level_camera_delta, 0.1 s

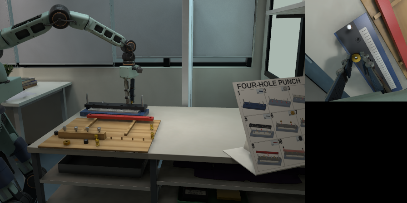R -128 356 1444, -1 100 0, -50 0 -87, 26. Base. Camera 439, -1 25 97, 100 2 0

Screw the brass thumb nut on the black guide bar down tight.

R501499500500555499474 B500500500
